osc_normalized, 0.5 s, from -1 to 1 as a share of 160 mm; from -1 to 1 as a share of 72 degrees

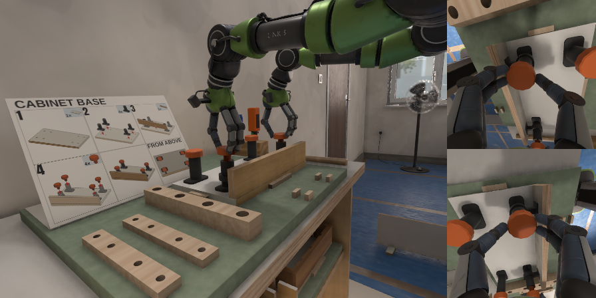R 671 -141 968, -14 0 -99, -99 4 14, 45, tips 0 -31 145, 12 30 147, -12 31 147. L 670 149 971, -13 4 -99, 95 -28 -14, 42, tips 0 30 145, 12 -29 146, -12 -29 146. Base. Camera 287 613 1077, 63 -75 -18, -77 -64 -6

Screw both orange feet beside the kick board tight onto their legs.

[0.001, 0.005, -0.002, 0.000, 0.000, 0.000, 0.57, 0.000, 0.090, -0.029, 0.000, -0.072, -0.021, 0.000, -0.070, -0.020, 0.003, 0.004, -0.020, 0.000, 0.000, 0.000, 0.57, 0.000, 0.000, 0.000, 0.000, 0.000, 0.000, 0.000, 0.000, 0.000, 0.000, 0.000, 0.000]
